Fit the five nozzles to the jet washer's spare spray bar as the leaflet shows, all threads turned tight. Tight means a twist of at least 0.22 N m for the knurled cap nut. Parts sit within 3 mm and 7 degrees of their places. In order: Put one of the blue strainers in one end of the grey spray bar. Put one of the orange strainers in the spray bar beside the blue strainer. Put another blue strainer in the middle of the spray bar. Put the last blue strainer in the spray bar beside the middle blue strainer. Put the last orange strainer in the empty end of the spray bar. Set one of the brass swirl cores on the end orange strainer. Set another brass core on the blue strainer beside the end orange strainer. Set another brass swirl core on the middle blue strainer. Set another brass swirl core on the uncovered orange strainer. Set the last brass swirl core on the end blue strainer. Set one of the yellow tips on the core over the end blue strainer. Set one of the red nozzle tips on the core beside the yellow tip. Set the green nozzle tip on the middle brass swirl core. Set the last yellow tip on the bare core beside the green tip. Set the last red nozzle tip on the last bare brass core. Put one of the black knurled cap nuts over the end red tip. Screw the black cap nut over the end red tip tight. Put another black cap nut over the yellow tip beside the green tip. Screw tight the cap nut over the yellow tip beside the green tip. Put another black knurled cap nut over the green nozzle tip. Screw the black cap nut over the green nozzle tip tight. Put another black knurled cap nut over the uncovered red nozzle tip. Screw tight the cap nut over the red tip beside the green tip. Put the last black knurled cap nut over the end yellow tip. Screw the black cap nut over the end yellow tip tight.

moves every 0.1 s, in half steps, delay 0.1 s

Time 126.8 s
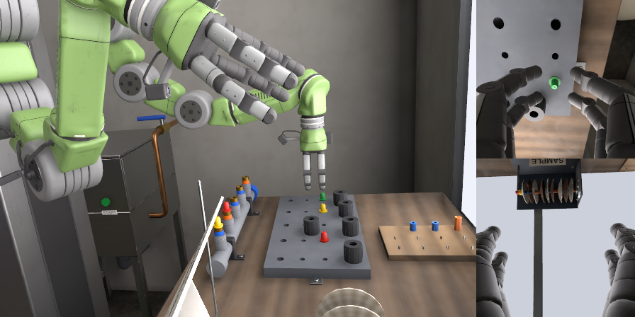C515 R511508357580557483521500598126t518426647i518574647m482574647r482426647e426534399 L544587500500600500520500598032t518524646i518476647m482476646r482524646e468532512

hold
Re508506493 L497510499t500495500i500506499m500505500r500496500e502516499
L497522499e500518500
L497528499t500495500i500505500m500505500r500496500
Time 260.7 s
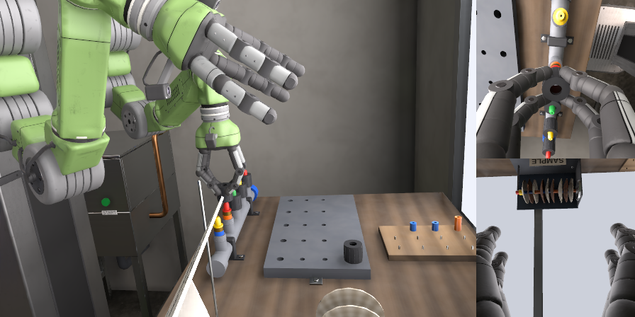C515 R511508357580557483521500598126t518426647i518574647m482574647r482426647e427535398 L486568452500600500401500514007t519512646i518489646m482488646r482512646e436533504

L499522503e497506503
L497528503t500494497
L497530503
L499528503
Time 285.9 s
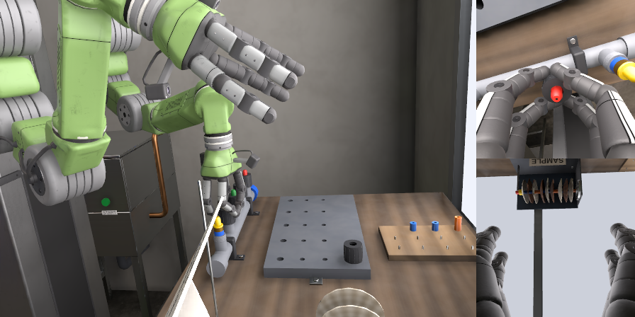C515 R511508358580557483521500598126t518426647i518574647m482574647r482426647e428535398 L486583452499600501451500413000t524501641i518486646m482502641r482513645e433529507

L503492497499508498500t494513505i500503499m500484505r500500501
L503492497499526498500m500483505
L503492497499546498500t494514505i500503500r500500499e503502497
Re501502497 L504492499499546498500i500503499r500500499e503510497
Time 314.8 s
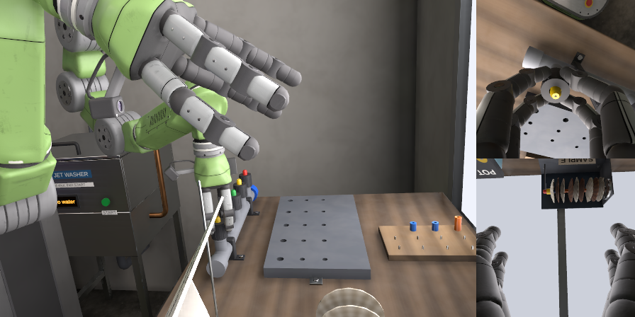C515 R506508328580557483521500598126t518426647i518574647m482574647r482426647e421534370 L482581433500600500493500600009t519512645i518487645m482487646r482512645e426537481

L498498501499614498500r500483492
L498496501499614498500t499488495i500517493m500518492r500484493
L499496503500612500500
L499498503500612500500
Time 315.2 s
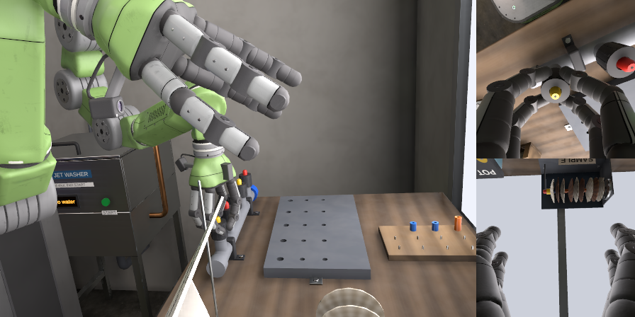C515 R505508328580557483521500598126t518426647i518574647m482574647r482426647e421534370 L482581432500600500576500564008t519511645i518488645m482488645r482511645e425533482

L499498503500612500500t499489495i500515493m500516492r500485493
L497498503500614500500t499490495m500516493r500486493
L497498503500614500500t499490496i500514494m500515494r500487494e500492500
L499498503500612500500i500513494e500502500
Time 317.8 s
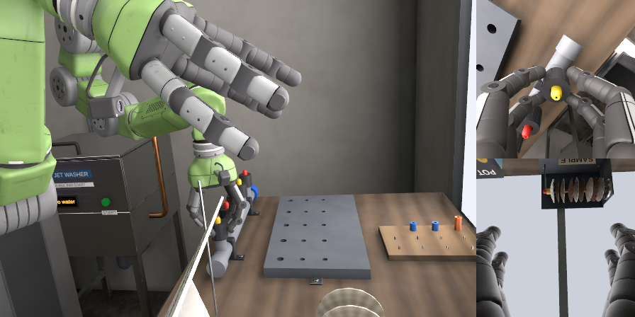C515 R505508328580557483521500598126t518426647i518574647m482574647r482426647e421534370 L482581433500600500407500464028t519522647i518478646m482478647r482521646e424526482

L498500501500436500500
L496500501500400500500
L499498503500384500500
L499498503500382500500
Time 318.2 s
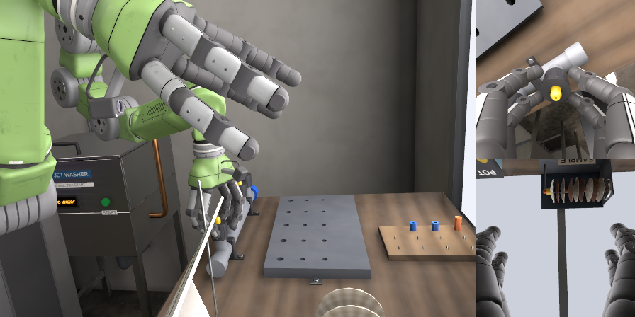C515 R505509328580557483521500598126t518426647i518574647m482574647r482426647e421534370 L482581433500600500437500422029t519523647i518477647m482478646r482522647e424528482

L499500503500380500500
L498500501499380498500
L498498501500380500500
L498498501500382500500
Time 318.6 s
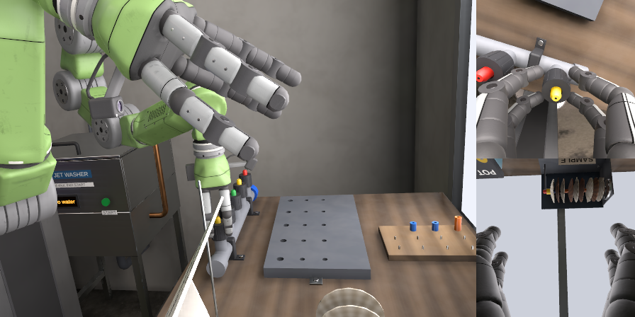C515 R505508328580557483521500598126t518426647i518574647m482574647r482426647e421534370 L482581432500600500519500402029t519523647i518477647m482478646r482522647e425533482

L499500503500382500500
L499500503500380500500
L498498501500380500500
L498498501500380500500
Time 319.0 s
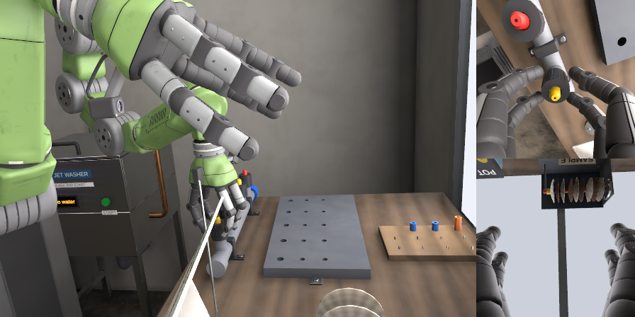C515 R505508328580557483521500598126t518426647i518574647m482574647r482426647e421534370 L482581433500600500593500462029t519523647i518477647m482478646r482522647e426539481

L498500501500382500500
L499500503500382500500e501506497
L499500503500382500500
L499500503500380500500e504502499
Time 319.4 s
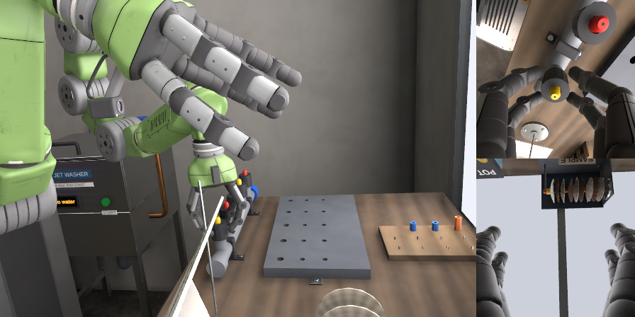C515 R506508328580557483521500598126t518426647i518574647m482574647r482426647e421534370 L482581433500600500588500547029t519523647i518477647m482478646r482522647e426541481

L498500501500380500500e504500499
L498498501500380500500e504498499
L498498501498380501500e502498499
L499498503498380501500
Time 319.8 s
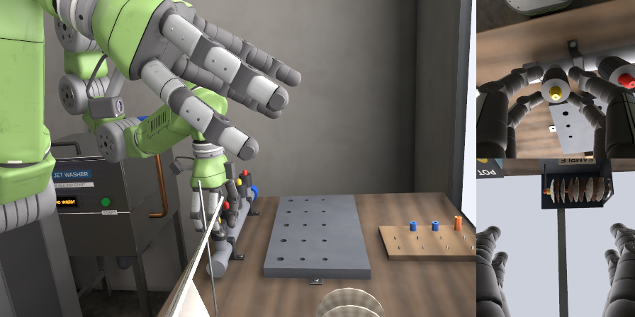C515 R505508328580557483521500598126t518426647i518574647m482574647r482426647e421534370 L482581432500600500520500598029t519523647i518477647m482478646r482522647e426541480

Re502500499 L499498503500380500500e500500500
L499500503500382500500e502498499
L498500501500382500500e502498499
L499500503500388500500e502502499
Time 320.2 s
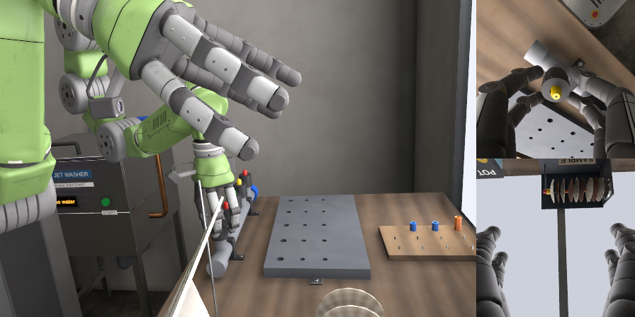C515 R505509328580557483521500598126t518426647i518574647m482574647r482426647e421534370 L482582432500600500438500578029t519523647i518477647m482478646r482522647e426542480

L499498503500428500500
hold
L498498501500496500500
L498498501
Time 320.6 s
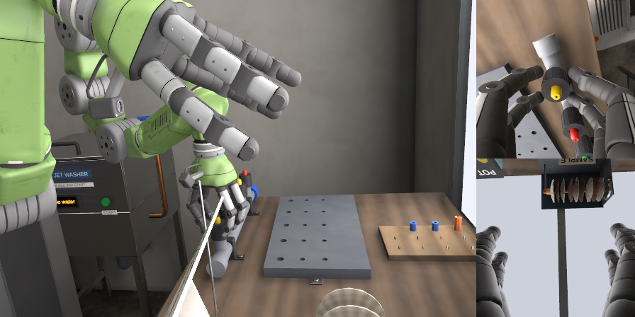C515 R505508328580557483521500598126t518426647i518574647m482574647r482426647e421534370 L482581432500600500416500555029t519523647i518477647m482478646r482522647e427542480

Lt500497500i500504500m500502500r500496500
Lt500494500i500506500m500508500r500494500
Li500506500m500510500r500494500
Lt500494500i500506500m500505500r500494500
Lt500497500i500503500r500497500
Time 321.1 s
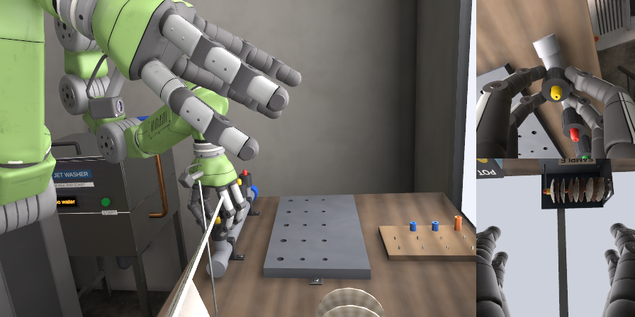C515 R505508328580557483521500598126t518426647i518574647m482574647r482426647e421534370 L482581432500600500416500555018t519517647i518483647m482485647r482517647e427542480

Lt500495498i500508497m500507497r500492497
L496500501500508500500t500490495i500515493m500515493r500485493
L498500501500548500500t500489495i500517492m500517493r500483492
L498498501500590500500t500492496i500514494m500514494r500487494
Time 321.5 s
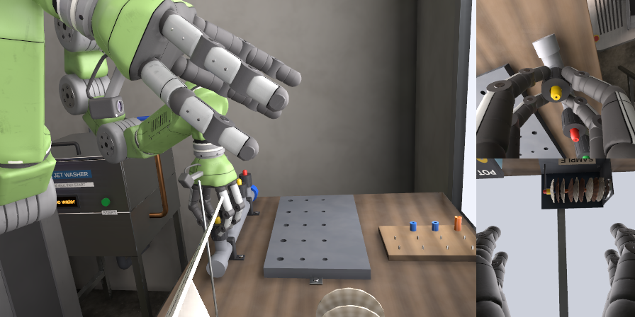C515 R506509328580557483521500598126t518426647i518574647m482574647r482426647e421534370 L482582432500600500420499560009t519513645i518487646m482488645r482512645e426541480

L497498503499614498500t499490496i500516493m500516493r500484493
L497498503497618499500t499489495i500519491m500518491r500481491
L499498503500618500500t499487494i500521490m500521490r500479490
L498498501500618500500m500520490r500480490
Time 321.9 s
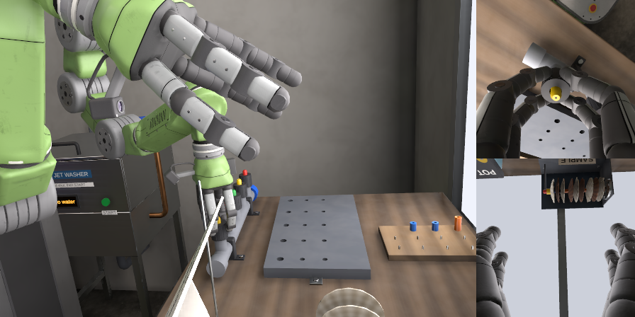C515 R505509328580557483521500598126t518426647i518574647m482574647r482426647e421534370 L482582432500600500489500599007t519511645i518488645m482489645r482511645e425538481

L498496501500618500500t499488494i500520490
L499496503500616500500t499489495i500519491m500518491r500481491
L499496503500616500500r500482491
L499496503500618500500
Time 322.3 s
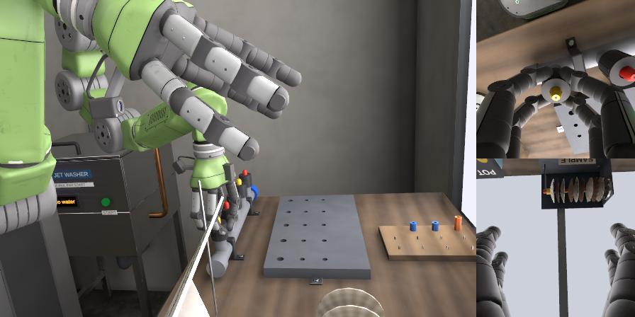C515 R506509328580557483521500598126t518426647i518574647m482574647r482426647e421534370 L482582432500600500568500573007t519511645i518489645m482489645r482511645e425534482

L499498503500618500500
L499498503500618500500i500518491m500517492
L499496503499618498500
L499498503499618498500
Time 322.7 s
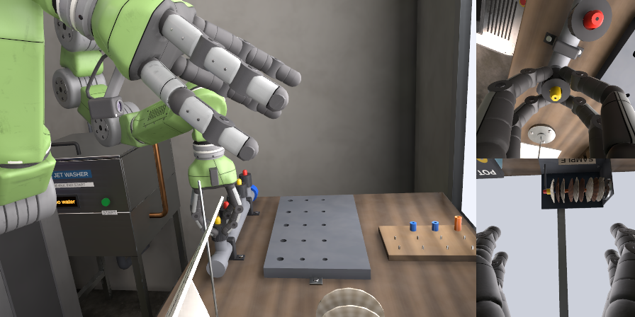C515 R505508328580557483521500598126t518426647i518574647m482574647r482426647e421534370 L482582432500600500600500496007t519511645i518489645m482489645r482511645e424531482

L499498503500616500500e500496500
L499498503500616500500
L499496503500618500500t499492497i500514494m500514494r500486494e502502499
L499496503500618500500t499491496i500517492m500515493r500484492
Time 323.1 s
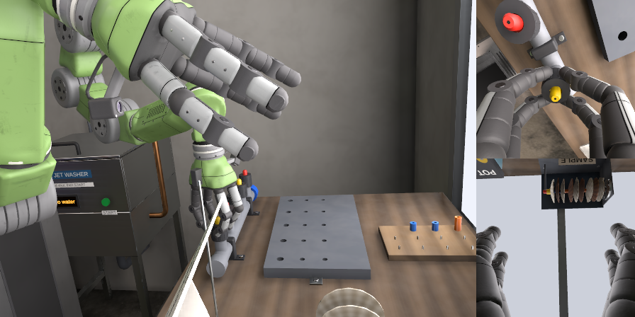C515 R505508328580557483521500598126t518426647i518574647m482574647r482426647e421535369 L482582432500600500563500422007t519511645i518488645m482490645r482512645e424530482

L501498502500620500500m500515493r500483492
L503496501499616498500i500518492m500511494r500485493
L502496499497598499500t496496498i500517493m500507496r500488495
L504494499498572501500t495500499i500514494m500502498r500490496
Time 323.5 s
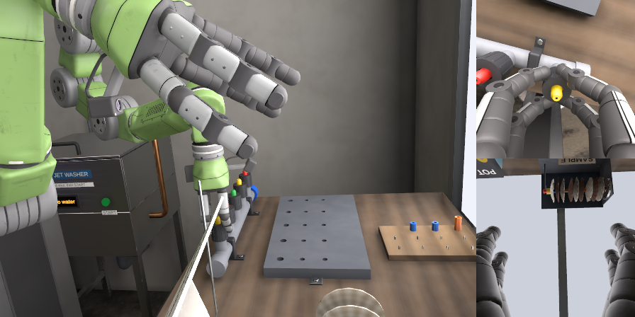C515 R505508328580557483521500598126t518426647i518574647m482574647r482426647e422535369 L482583433500600500485500401002t523504642i518486646m482499642r482510644e424527483

L504492499500540500500t495506502i500511496m500496500r500492497
Lt495509503i500508497m500492502r500495498
L501490497499506496500t495511504i500506498m500489503r500496498
Lt495512505i500505499m500487504r500497499
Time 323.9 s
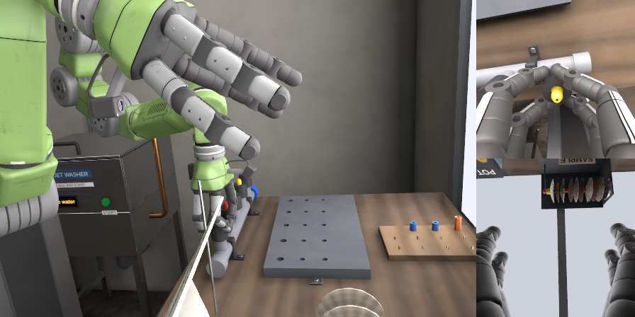C515 R506508328580557483521500598126t518426647i518574647m482574647r482426647e422535369 L482583433499600501463500407000t523501641i518485646m482502641r482513646e424526482

Li500504499r500498499
Lt496512504i500504499m500486504
L501492497t496517505i500498500m500480505r500504500
Lt496527506i500486501m500469506r500515501
Re498500501 Lt496533506i500479500m500464506r500522501e502508499
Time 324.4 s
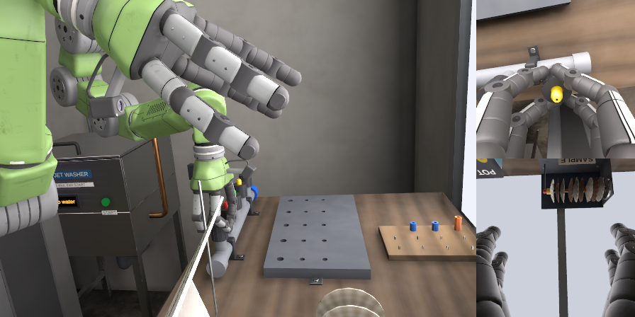C515 R506508328580557483521500598126t518426647i518574647m482574647r482426647e422535369 L482583433499600500463500407004t524503642i518483646m482501641r482516646e424526483

Lt496530504i500481500m500464506r500519501
Re498500501 L501494504t498514500m500474501e504510499
L499486503500502500500m500489500e502504499
Re498500501 L499474503t499502500m500496500e503502497
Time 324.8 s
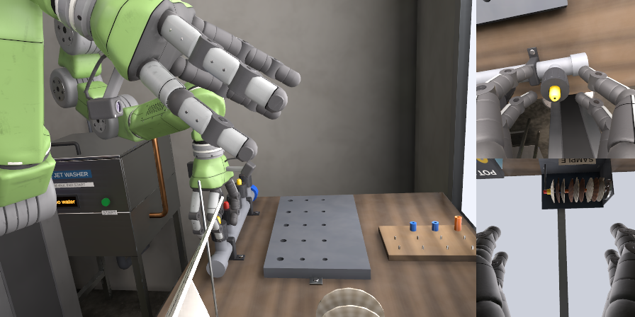C515 R506509328580557483521500598126t518426647i518574647m482574647r482426647e421534369 L482581432500600500462500408058t519537647i518463647m482462647r482537647e424528482

L499462503m500501500e505496496
L500458504e507496495
L506456510e510492494
L520452522e515488494
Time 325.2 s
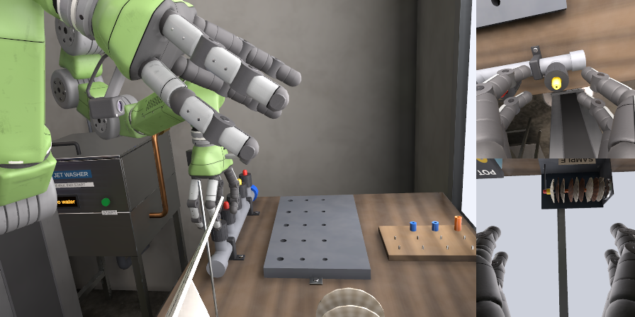C515 R505509328580557483521500598126t518426647i518574647m482574647r482426647e421534370 L482573433500600500461500408060t518538647i518462647m482462647r482538647e425527482

L530448533e517484495
L532456539e516484498
Re503502497 L531466535e518486497
L524478527e514492499
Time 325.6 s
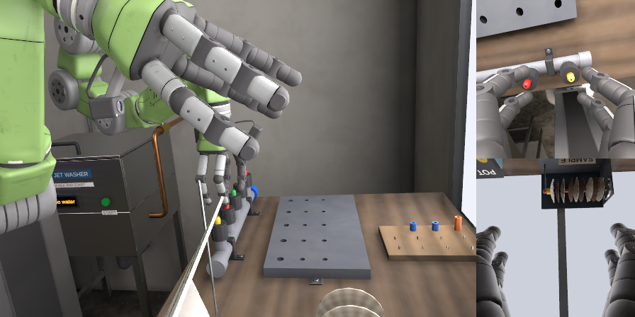C515 R506508328580557483521500598126t518426647i518574647m482574647r482426647e421534370 L489564439500600500461500408060t518538647i518462647m482462647r482538647e429524481

L514486518e510494498
L506492509e504496499
Le502498499
hold
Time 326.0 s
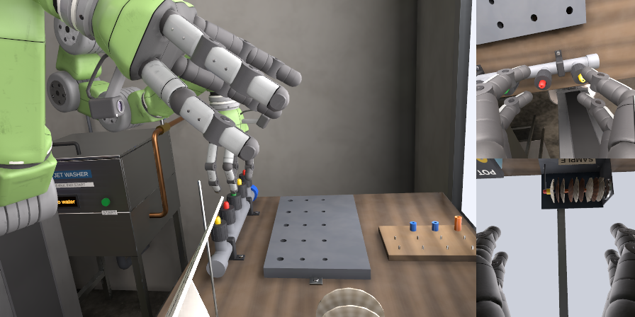C515 R506508328580557483521500598126t518426647i518574647m482574647r482426647e421534369 L492561442500600500461500408060t518538647i518462647m482462647r482538647e430523481

hold
hold
hold
hold
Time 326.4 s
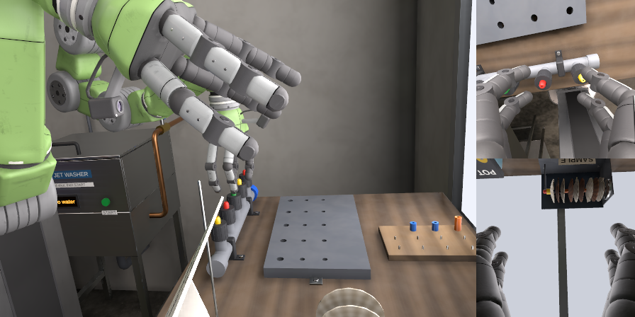C515 R505508328580557483521500598126t518426647i518574647m482574647r482426647e421534369 L492561442500600500461500408060t518538647i518462647m482462647r482538647e430523481

L499498503
hold
hold
